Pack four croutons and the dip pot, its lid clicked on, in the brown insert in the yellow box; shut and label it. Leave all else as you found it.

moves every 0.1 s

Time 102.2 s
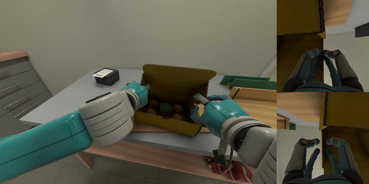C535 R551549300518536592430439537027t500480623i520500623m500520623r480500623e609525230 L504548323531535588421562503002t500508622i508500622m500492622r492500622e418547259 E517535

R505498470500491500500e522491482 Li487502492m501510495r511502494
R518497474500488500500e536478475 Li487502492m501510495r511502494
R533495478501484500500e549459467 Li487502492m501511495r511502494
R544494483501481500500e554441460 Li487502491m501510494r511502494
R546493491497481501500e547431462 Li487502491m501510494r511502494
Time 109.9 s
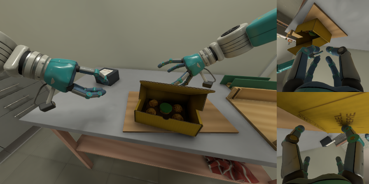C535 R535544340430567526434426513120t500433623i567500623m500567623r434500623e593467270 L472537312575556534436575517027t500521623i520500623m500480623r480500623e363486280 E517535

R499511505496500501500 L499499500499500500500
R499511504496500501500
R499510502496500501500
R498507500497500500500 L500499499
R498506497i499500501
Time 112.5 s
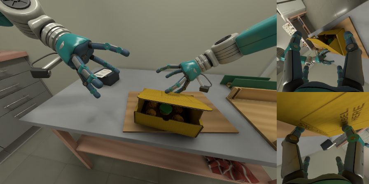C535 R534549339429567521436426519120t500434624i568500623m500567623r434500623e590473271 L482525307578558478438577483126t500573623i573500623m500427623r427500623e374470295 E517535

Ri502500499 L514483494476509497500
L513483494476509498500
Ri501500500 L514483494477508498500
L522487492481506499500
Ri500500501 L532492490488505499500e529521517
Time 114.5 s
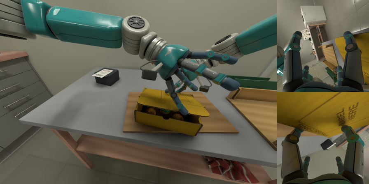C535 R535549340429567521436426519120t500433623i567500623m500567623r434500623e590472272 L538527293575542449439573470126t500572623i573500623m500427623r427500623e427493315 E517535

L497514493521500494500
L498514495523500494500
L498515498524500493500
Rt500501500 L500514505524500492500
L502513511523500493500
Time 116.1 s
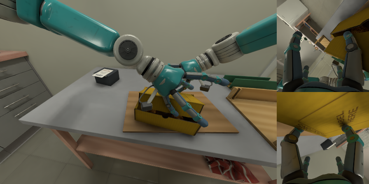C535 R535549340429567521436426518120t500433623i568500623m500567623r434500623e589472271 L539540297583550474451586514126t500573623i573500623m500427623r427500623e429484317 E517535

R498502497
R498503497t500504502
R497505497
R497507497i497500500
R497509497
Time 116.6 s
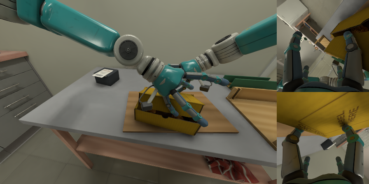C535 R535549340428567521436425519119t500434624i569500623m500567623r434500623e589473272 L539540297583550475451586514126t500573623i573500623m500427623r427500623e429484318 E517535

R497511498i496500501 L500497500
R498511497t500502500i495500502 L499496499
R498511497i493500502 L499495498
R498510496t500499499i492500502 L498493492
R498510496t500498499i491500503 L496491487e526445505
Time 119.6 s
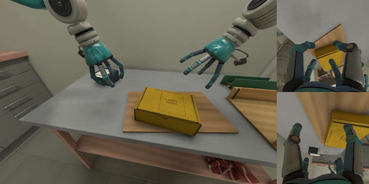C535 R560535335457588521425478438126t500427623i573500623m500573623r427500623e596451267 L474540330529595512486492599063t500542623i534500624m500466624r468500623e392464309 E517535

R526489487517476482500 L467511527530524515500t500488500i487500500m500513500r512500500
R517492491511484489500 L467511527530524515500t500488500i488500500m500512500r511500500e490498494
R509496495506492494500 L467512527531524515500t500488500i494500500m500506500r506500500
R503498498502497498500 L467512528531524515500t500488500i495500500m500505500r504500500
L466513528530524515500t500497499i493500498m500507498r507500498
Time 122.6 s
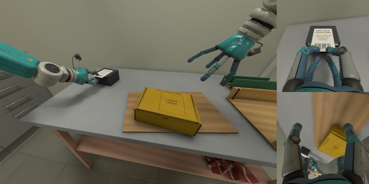C535 R566533332466591526438499421126t500427623i573500623m500573623r427500623e600442262 L438558373536544582577437500026t500520623i519500623m500481623r481500623e379482298 E517535

L504499511
L503498507
L502498504
L501499502
hold
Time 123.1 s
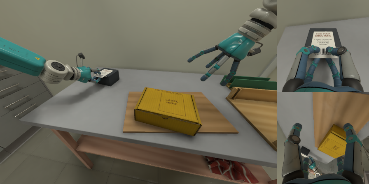C535 R566533332466591526438499421126t500427623i573500623m500573623r427500623e600442262 L440558377536544582577436500026t500520623i519500623m500481623r481500623e381483300 E517535

hold
Lt500499500r501500500
Lt500495500i496500500m500504500r505500500
L500498499
Lt500495500i496500500m500504500r505500500
Lt500495500i496500500m500504500r505500500
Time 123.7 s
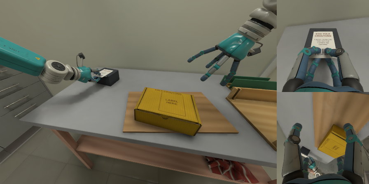C535 R566533332466591526438499421126t500427623i573500623m500573623r427500623e600442262 L440558377536544582577436500017t500514623i515500623m500484623r486500623e381483300 E517535

Lt500495500i496500500m500504500r505500500
Lt500495500i496500500m500505500r505500500
Lt500495500i495500500m500505500r505500500
Lt500495500i495500500m500505500r506500500
Lt500495500i495500500m500505500r506500500
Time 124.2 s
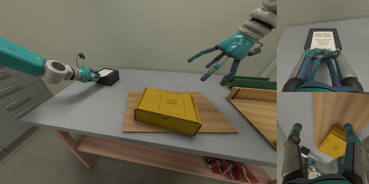C535 R566533332466591526438499421126t500427623i573500623m500573623r427500623e600442262 L440558377536544582577436500004t500508624i510500623m500490624r491500624e381483300 E517535

Lt500500499i495500500m500505500r501500499
Lt500501499i494500499m500501499
Lt500495498i496500498m500505498r507500497
Lt500490496i490500494m500510494r514500493
Lt500486493i484500489m500517489r520500489
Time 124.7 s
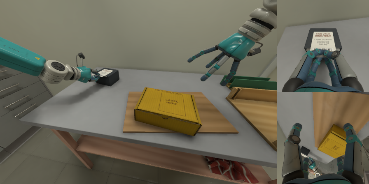C535 R566533332466591526438500421126t500427623i573500623m500573623r427500623e600442262 L440558377536544582577436500001t500507624i508500624m500492623r493500624e381483300 E517535

Lt500488493i485500490m500516490r518500489
Lt500491495i487500492m500512493r515500492
Lt500490494i486500491m500513492r516500491
Lt500489493i484500490m500515491r517500489
Lt500488493m500516491r518500489
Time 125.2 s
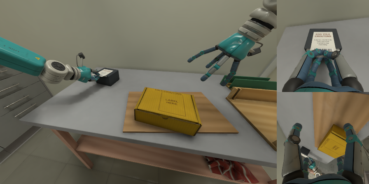C535 R566533332466591526438499421126t500427623i573500623m500573623r427500623e600442262 L440558377536544582577436500000t500506623i508500623m500493623r493500624e381483300 E517535

L499498498i483500489m500517490r519500488
L498496497
L497490493
L495483488m500516490
L492475483
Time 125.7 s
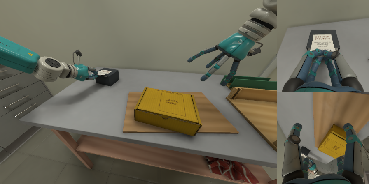C535 R566533332466591526438499421126t500427623i573500623m500573623r427500623e600442262 L438553374536544582577437500000t500506623i507500623m500493623r494500624e379480299 E517535

L492470480
L490469475
L489469469
L495474466
L507483466500500500500
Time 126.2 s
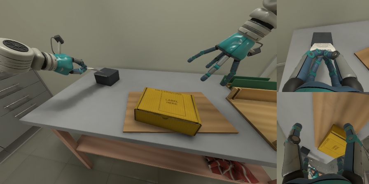C535 R566533332466591526438500421126t500427623i573500623m500573623r427500623e600442263 L434539358536544582577436500000t500506623i507500623m500493623r494500624e369467289 E517535

L524490470
Re500501500 L539496476499499500500e515506519
Re496497501 L547499478499498501500
L549499478499499501500
L548499478499499500500
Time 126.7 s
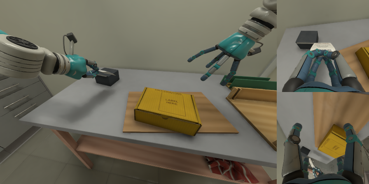C535 R566533332466591526438500421126t500427623i573500623m500573623r427500623e599441263 L457537345534546582578437503000t500506623i507500623m500493623r494500624e377471298 E517535

L548498478499499500500
L548498478499499501500t500487492
L549499478m501515490
L549499478500498500500
L548498478499498500500m501515491
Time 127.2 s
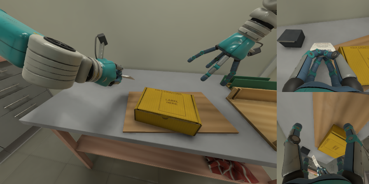C535 R566533332466591526438500421126t500427623i573500623m500573623r427500623e599441263 L484537332531547582578438506000t500506623i507500623m500493623r494500624e401484312 E517535

L548498478
L548498478500499500500
L548498478500498500500
L549498478499499500500
L549499478499499501500
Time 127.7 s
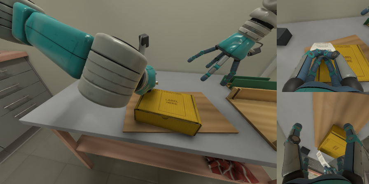C535 R566533332466591526438500421126t500427623i573500623m500573623r427500623e599441263 L510537320529549582578438509000t500506623i507500623m500493623r494500624e432495314 E517535

L548499478499499500500m501515491
L544499480499499500500m501515491
L539501482m501514491
L528503486500499500500m501514491
L514503492m501514491
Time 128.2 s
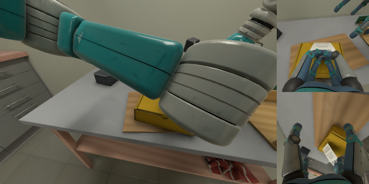C535 R566533332466591526438500421126t500427623i573500623m500573623r427500623e599441263 L530539311527550583578439512000t500506623i507500623m500493623r494500624e456500308 E517535

L505502497m501514492
Lm501514492
Lm502514492
Lm502514492
Lm502514492
R495499501 L500501499m502514492
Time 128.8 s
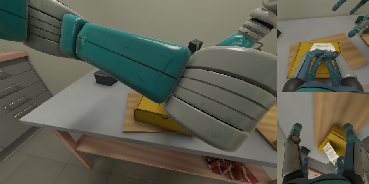C535 R566533332466591526438499421126t500427623i573500623m500573623r427500623e599442263 L531539311527550582578439511000t500506623i507500623m500493623r494500624e458501307 E517535

R488500502 L500504500500501500500m502514492
R478502505 L500508499m502514492
R469503508 L499511497499501499500m502514492r519499488
R464503509 L499511495m502514492r519499488
R463503509 L498511493m502514492r519499488
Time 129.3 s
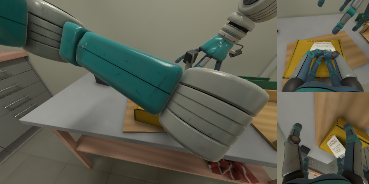C535 R553535336466591526438499421126t500427623i573500623m500573623r427500623e590443268 L531544310528550582578438511000t500506623i507500623m500493623r494500624e457503306 E517535

R463503509 L497511492t501486492m502514492r519499488
R463503509 L497510493t501486492m502514492r519499488
R465504508 L498509494t501486492m502514492r519499488
R468506505 L499509494t501486491m502514492r519499488
R474508500 L499506496t501486491m502514492r519499488
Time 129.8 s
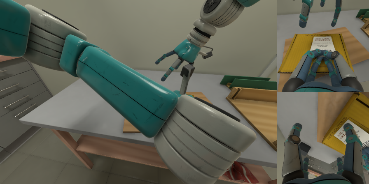C535 R534538341466591526438499421126t500427623i573500623m500573623r427500623e575448273 L530551307529550582578438511000t500506623i507500623m500493623r494500624e457507303 E517535

R480509496 L499502498t501486491m502514492r519499488
R483510494 L500500499t501487491m502514492r519499488
R484510494 L500499499t501487491m502514492r519499488
R487510494 Lt501486492m502514492r519499488
R491510495 Lt501486492m502514492r519499488
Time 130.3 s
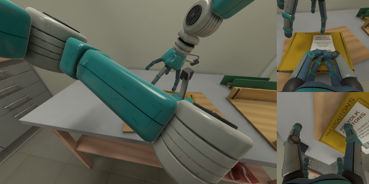C535 R525544339466591526438500421126t500427623i573500623m500573623r427500623e568451275 L530552306529550582578438511000t500506623i507500623m500493623r494500624e457507303 E517535

R494510496 Lt501486492m502514492r519499488
R498509498 Lt501486491m502514492r519499488
R499507499 Lt501486491m502514492r519499488
R499505499 Lt501486491m502514492r519499488
R500503499 Lt501486491m502514492r519499488
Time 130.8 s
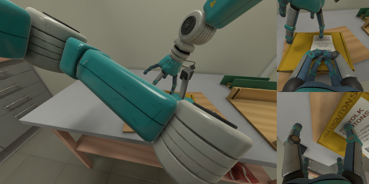C535 R523549339467591526438500421126t500427623i573500623m500573623r427500623e566454276 L530552306529550582578438511000t500506623i507500623m500493623r494500624e457507303 E517535

Lt501486491m502514492r519499487
R500503499 Lt501486491m502514492r519499487
Lt501486491m502513492r519499487
Lt501487492i485500491m502513493r518499489
R500504499 Lt500494496i493500496m501506497r509499495
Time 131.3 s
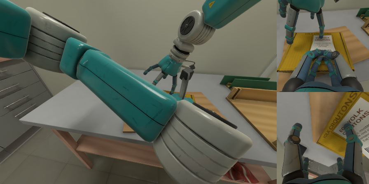C535 R523549339468591525438500422126t500427623i573500623m500573623r427500623e566454276 L530552307529550582578438511000t500506623i507500623m500493623r494500624e457507303 E517535

R500505499i500500501 Lt500501500i501500500m500499500r499500500
R500506499 Lt500501500i502500500m500499500r498500500
L500499498t500502500i503500500m500498500r497500500
L500498497t500503499i503500499m500497499r496500499
Ri499500500 L499497495t500508499i507500500m500492499r491500499
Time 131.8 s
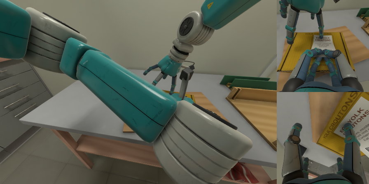C535 R523549339468591525438500422126t500427623i574500623m500573623r427500623e565455276 L530552306528550582578438511007t500510623i510500622m500489623r489500624e457507303 E517535

Ri498500500 L499497493i505500500m500492499r491500499
L499497492500501500500m500493499r493500498
R500504498 L499497493t500501500m500496500
Ri496500501 L499497493i501500500m500501500
L498497494m500502501r500500499
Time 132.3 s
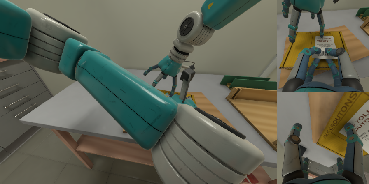C535 R523549339468591525438500422126t500427623i573500622m500573623r427500623e565455276 L529551304529550582578438511020t500516623i515500623m500482623r480500623e458508303 E517535

Ri496500502 L498497494r502500499
Lr503500499
L500498497m500501500
Lr504500500
hold
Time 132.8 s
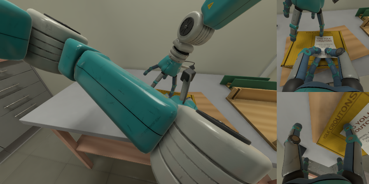C535 R523549339468591525438500422126t500427623i572500623m500573623r427500623e565455276 L529551303529550582578438511018t500516623i515500623m500484623r482500623e458508303 E517535

Lr504500500
Lr503500499
Ri498500501 Lr502500499
R500506499 L499499499r499500500
R500507499 L499498497r499500500
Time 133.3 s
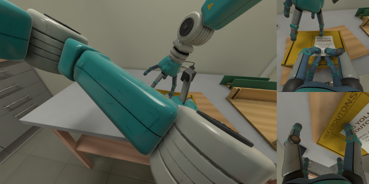C535 R523550339468591525438500422126t500427623i572500623m500573623r427500623e565455276 L529551302529550582578438510018t500516623i515500623m500484623r485500623e458508303 E517535

L499498496
L499498497
Ri499500501
L500499500
hold
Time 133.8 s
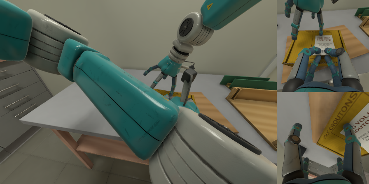C535 R523550339468592525438500422126t500427623i572500624m500573623r427500623e565455276 L528550301529550582578438510018t500516623i515500623m500484623r484500623e458508303 E517535

hold
Ri499500500
hold
hold
hold
